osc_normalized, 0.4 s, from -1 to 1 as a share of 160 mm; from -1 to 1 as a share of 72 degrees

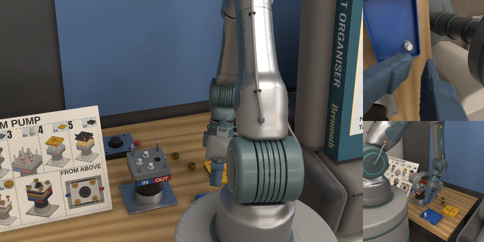R 348 -40 130, -33 12 -94, -88 32 35, 18. Base. Camera -619 366 1086, 77 -24 -59, -26 -96 5

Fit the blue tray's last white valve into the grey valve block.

[-0.004, -0.001, -0.333, -0.002, 0.004, 0.041, 0.61, 0.000, 0.000, 0.000]
